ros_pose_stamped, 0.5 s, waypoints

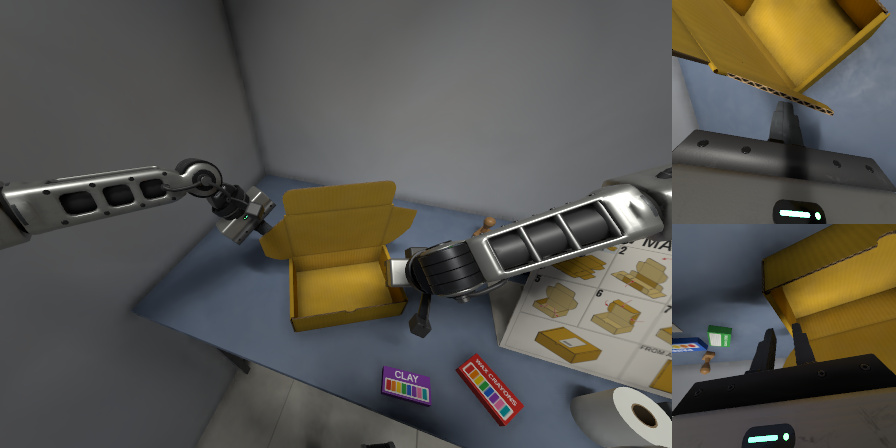R 382 -172 117, 50 -3 -87, 7 100 0, 24. L 486 110 146, 8 -47 -88, -60 68 -42, 0. Base. Head -4 45. Camera 121 -6 544, 71 -5 -70, -7 -100 0
right_pose: {position: {x: 0.3815, y: -0.1717, z: 0.1168}, orientation: {x: 0.034, y: 0.965, z: -0.008, w: 0.259}}
right_gripper: {position: 0.0236}
left_pose: {position: {x: 0.4857, y: 0.1099, z: 0.1462}, orientation: {x: 0.318, y: -0.916, z: 0.241, w: 0.038}}
left_gripper: {position: 0.0000}
base: {forward: 0.0000, left: 0.0000, turn_left: 0.000}
head: {pan: -0.071, tilt: 0.779}

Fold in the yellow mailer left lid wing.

right_pose: {position: {x: 0.3646, y: -0.1769, z: 0.0773}, orientation: {x: -0.040, y: 0.965, z: 0.012, w: 0.259}}
left_pose: {position: {x: 0.4851, y: 0.1103, z: 0.1450}, orientation: {x: 0.317, y: -0.915, z: 0.246, w: 0.036}}
left_gripper: {position: 0.0005}
